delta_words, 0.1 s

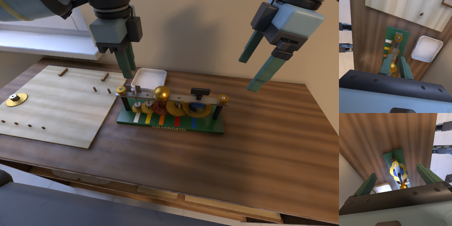R 181 188 268, -17 98 -5, -19 -8 -98, 110. L -102 210 301, 1 100 1, 12 -1 99, 24. Base. Head 9 52. Camera 1195, 0 79 61, 100 0 0

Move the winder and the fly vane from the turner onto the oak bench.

R left 14 up 11 away 4 tipaway 1 ccw 3 tipright 5 L right 0 B500500500 E499500
